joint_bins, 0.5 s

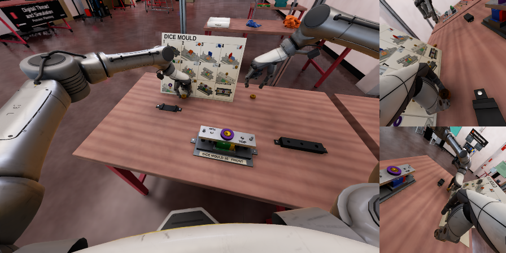R joints 71 84 -57 103 124 -68 -41, 603 -348 153, 0 -1 -100, 29 96 0, 26, tips 14 22 134, 17 80 135, 6 47 80, -11 44 71. L joints 88 32 -80 71 117 -53 -38, 723 -38 34, 0 -1 -100, -6 100 -1, 13, tips 15 -30 134, 16 -70 136, 7 -48 70, -11 -45 62. Torso joints 632. Base. Camera 134 -10 467, 64 -7 -77, -10 -99 0

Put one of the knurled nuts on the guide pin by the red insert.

128 128 128 128 128 128 128 62 128 128 128 128 128 128 128 128 128 128 128 128 144 154 122 208 120 144 163 0 128 128 128 128 128 128 128 127 127 128 126 127 129 128 128 128
